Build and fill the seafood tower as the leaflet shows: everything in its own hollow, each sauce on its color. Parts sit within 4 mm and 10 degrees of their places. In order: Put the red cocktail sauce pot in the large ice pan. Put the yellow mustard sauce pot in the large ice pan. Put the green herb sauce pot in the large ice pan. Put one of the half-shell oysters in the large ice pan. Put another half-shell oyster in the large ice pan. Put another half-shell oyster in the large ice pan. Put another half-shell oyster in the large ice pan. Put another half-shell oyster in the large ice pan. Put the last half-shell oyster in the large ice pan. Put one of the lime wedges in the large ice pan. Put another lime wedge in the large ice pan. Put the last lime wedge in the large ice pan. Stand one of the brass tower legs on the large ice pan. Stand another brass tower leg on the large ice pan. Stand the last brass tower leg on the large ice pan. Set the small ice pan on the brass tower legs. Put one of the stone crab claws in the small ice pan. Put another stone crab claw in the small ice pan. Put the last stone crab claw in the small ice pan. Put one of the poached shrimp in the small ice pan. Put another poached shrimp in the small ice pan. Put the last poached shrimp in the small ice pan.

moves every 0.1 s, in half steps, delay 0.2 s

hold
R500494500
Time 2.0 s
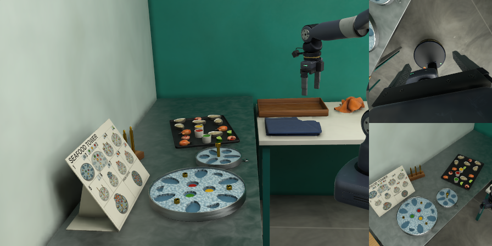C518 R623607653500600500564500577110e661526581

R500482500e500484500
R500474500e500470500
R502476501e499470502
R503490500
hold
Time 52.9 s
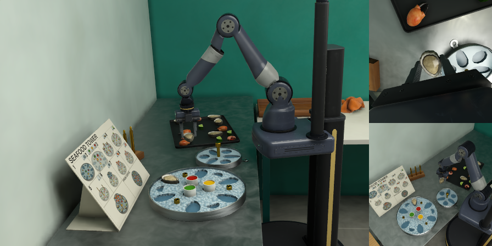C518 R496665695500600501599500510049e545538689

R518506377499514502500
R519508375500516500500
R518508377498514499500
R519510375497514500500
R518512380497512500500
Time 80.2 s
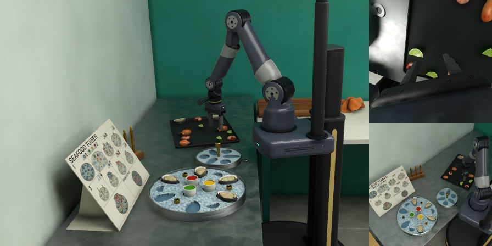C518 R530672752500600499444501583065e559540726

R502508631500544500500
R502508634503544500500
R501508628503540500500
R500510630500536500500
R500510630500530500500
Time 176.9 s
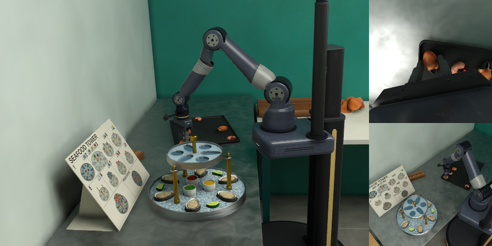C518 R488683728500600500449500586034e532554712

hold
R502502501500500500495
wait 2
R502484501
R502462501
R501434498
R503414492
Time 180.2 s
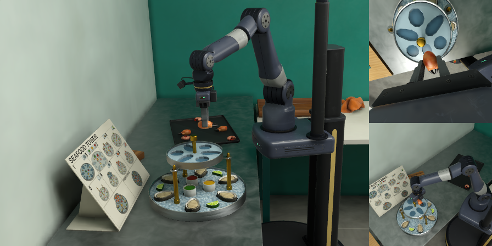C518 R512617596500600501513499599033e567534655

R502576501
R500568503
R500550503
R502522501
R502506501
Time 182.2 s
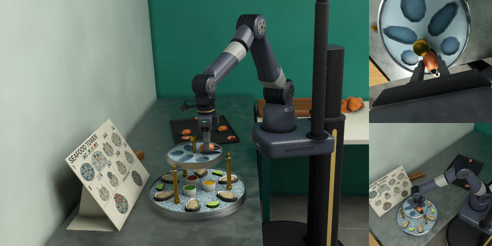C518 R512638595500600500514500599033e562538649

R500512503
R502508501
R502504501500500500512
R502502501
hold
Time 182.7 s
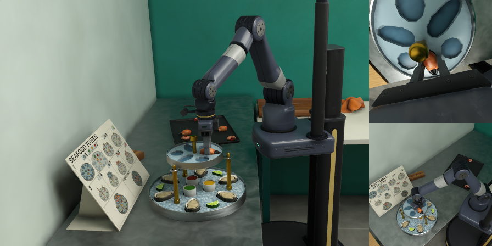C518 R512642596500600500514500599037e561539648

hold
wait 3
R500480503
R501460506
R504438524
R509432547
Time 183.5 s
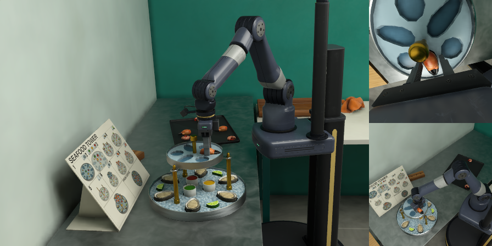C518 R512639596500600500514500599045e562538650

R514446582500498500500
R518468610500496500504
R520486624500494500500
R521498626500494500500
R521508626503494500500
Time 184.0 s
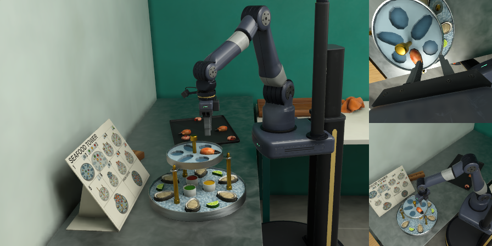C518 R515627615500600499512501599049e572528667

R521514628503492500500
R521518628500492500500
R520520627500492500500
R520524627503492500500
R520528624503492500500
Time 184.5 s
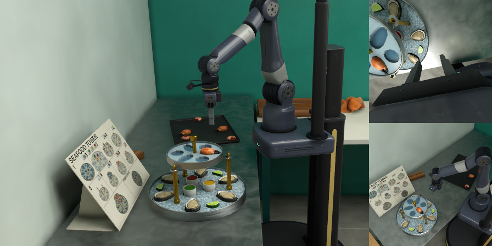C518 R521630649500600499506501600049e583523682

R520530624502492501500
R520530627502492501500
R519532622503492500500
R520536624503490500500
R520538624503490500500
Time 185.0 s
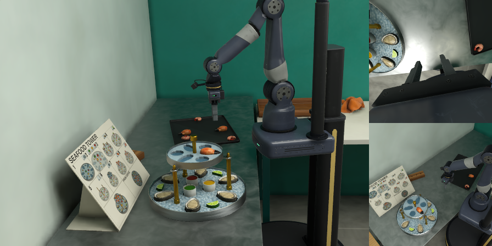C518 R526638682500600499498501600049e588522688

R518538623503492500500
R519540622503492500500
R519540622502492501500
R518542620502492501500
R518546623503492500500
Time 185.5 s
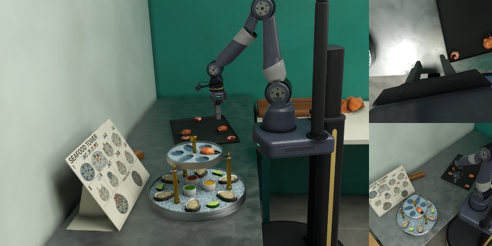C518 R531648714500600499490501600049e579524696

R518548620503492500500
R519550619503492500500
R519552616503492500500
R517556615503492500500
R516558609
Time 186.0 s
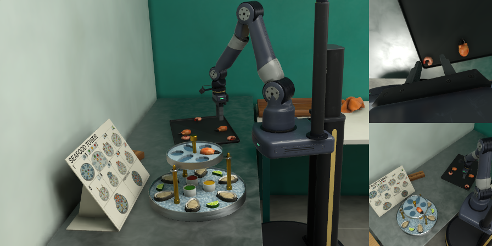C518 R536660746500600499483501599049e568532718

R515556601503496500500
R512544573
R507532549501498498500
R504516524
hold
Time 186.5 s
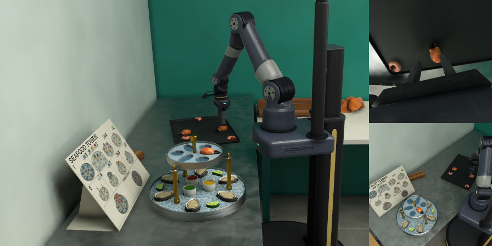C518 R540674770500600499479500598049e564543736

R500500500
hold
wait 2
R500500497
hold
R500500497
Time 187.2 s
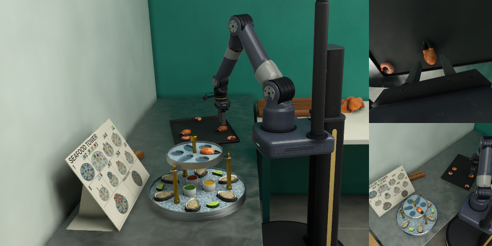C518 R540675772500600500479500598049e564544737

hold
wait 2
R501522498
R500542497
R498540499
R500524500502500501480
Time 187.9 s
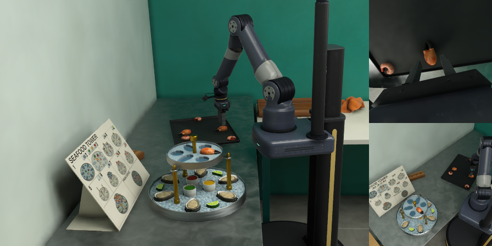C518 R540679772500600500479500598049e562547740

R501512498
R501506498
hold
R500502500
hold
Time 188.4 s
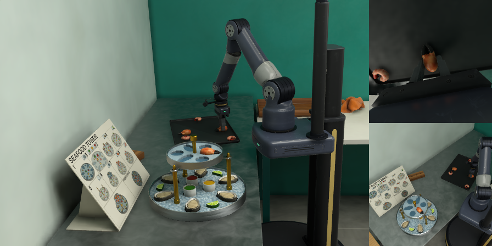C518 R540683772500600500479500598033e560549742

R500502500500500500495
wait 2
R500484500
R499462494
R494432475500502500500
R489414453500506500500
R481416427500512500500
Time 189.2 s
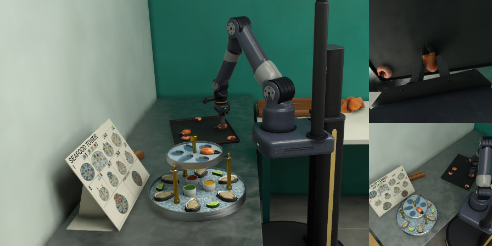C518 R539676770500600500479500598033e563543736

R474426406498518499500
R471438394497524500500
R469448390499528502500
R470456385499530502500
R469460384497532500500
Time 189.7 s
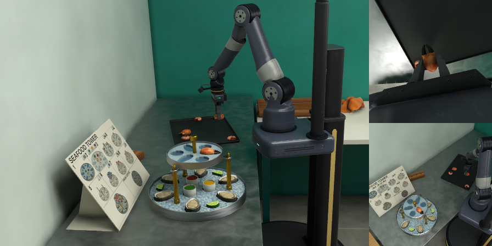C518 R532657745500600501498499600033e569529712

R467464380497534500500
R465466379498534499500
R468470379497532500500
R467472380497532500500
R466474377497534500500
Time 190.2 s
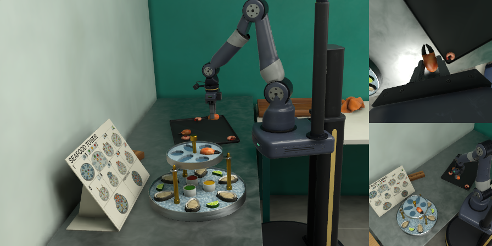C518 R524647713500600501527499596033e576525695

R465476376497534500500
R464476378499534502500
R465478376499534502500
R467482380497532500500
R465482379497532500500
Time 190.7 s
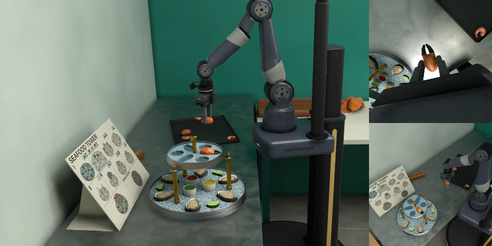C518 R515641680500600501556499583033e576524686

R465484376497534500500
R466484375498534499500
R465486379498532499500
R465488376497532500500
R465490376499532502500
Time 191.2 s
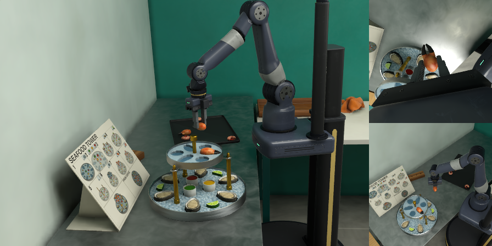C518 R506636648500600501578499563033e568528675

R465490379499530502500
R467492380497526500500
R470496395497518500500
R478500422499512502500
R487504449500508500500
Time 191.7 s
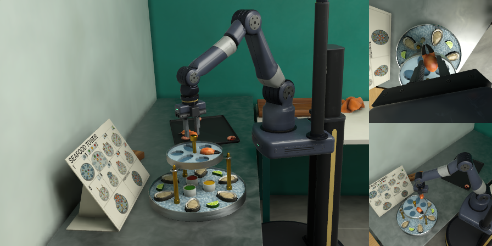C518 R497634616500600500591500541033e558536659

R494502478
hold
hold
hold
hold
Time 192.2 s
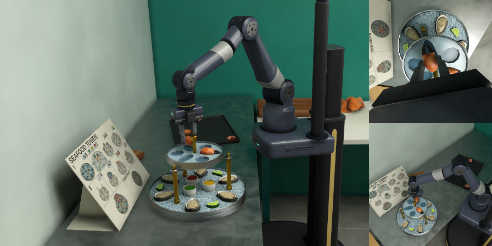C518 R495635608500600501592500538033e555539655

hold
R502498504
hold
R502498504
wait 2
R502510504
R502520504
R503524502
R502520501
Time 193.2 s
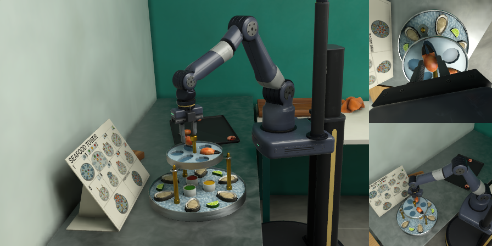C518 R495636609500600501592500538033e555540655

R502518501499500502500
R500514503
R502508504
R502504504500500500512
hold
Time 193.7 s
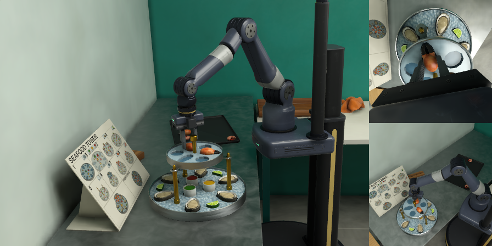C518 R495642609500600500592500538033e553541654

R502500501
hold
hold
hold
R500480503
R501460506
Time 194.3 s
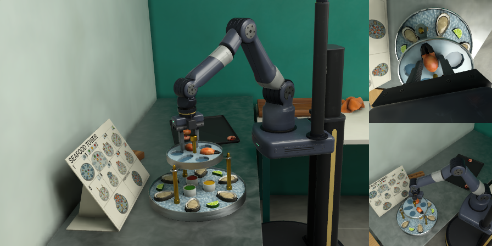C518 R495642609500600500592500538045e553541653

R501438521
R500428546500496500500
R498438580500490500500
R499458608500484500504
R497478624500476500500
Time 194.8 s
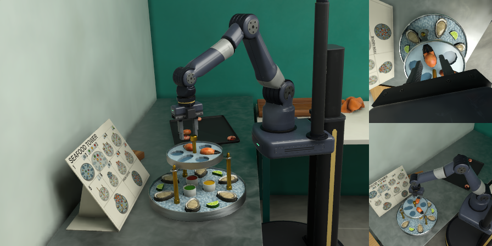C518 R495629615500600500592500540045e559534662

R497492627500472500500
R497504627501468498500
R497510627500466500500
R497516627500464500500
R497520627502464501500
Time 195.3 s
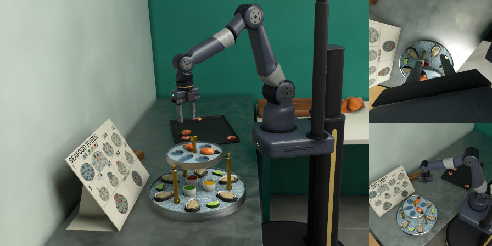C518 R494626648500600500579500561049e565529677

R498522623503464500500
R497526624503464500500
R496530622502466501500
R496534622502464501500
R496536622502464501500
